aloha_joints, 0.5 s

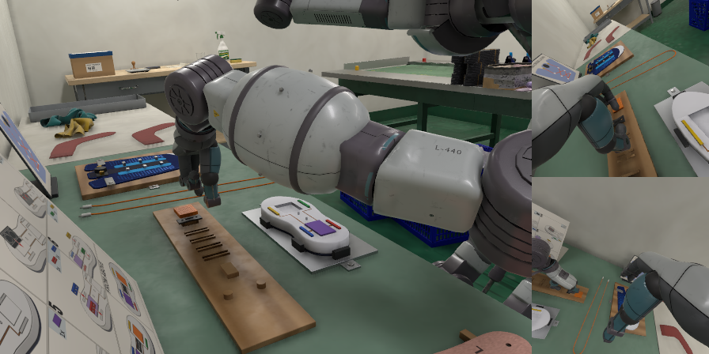R joints 126 48 -56 118 -105 106 -119, 654 -171 439, 0 0 -100, 100 0 0, 119, tips 21 -14 152, 30 130 154, 6 130 155. L joints 88 33 -56 97 79 -70 -24, 740 5 57, 0 -3 -100, -25 97 -3, 20, tips 24 -30 133, 25 -87 135, 8 -54 92. Torso joints 379. Camera 795 776 351, -21 -92 -32, -97 24 -7
[1.543, 0.579, -0.984, 1.699, 1.383, -1.227, -0.415, 0.17, 0.024, -0.030, 0.133, 0.025, -0.087, 0.135, 0.008, -0.054, 0.092, 2.192, 0.844, -0.981, 2.062, -1.839, 1.858, -2.072, 1.00, 0.021, -0.014, 0.152, 0.030, 0.130, 0.154, 0.006, 0.130, 0.155, 0.379]

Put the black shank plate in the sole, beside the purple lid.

[1.553, 0.517, -0.991, 1.584, 1.365, -1.208, -0.468, 0.17, 0.024, -0.030, 0.133, 0.025, -0.087, 0.135, 0.009, -0.054, 0.092, 2.191, 0.845, -0.980, 2.062, -1.839, 1.857, -2.072, 1.00, 0.021, -0.014, 0.152, 0.030, 0.130, 0.154, 0.006, 0.130, 0.155, 0.379]
